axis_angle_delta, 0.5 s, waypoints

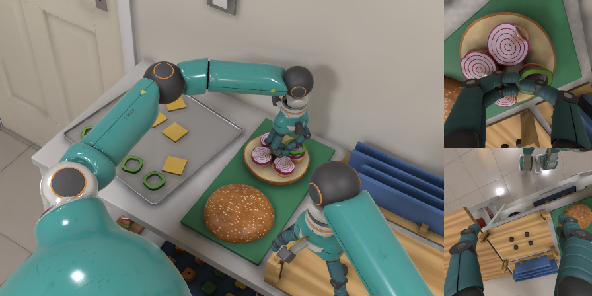R 323 -184 283, 0 0 -100, 0 100 0, 126, tips 0 -75 146, 12 74 147, -12 74 147. L 640 174 58, 1 0 -100, 97 -26 1, 0, tips 0 11 130, 12 -5 131, -12 -6 131. Base. Camera -149 -472 1168, 44 50 -74, 78 -63 4

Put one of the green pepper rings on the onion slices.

right position: 0.0 0.0 0.0
left position: 0.0 0.0 0.4; gripper: 1.9; thumb: 0.0 0.8 0.0; index: 0.0 -1.2 0.0; middle: 0.0 -1.2 -0.1
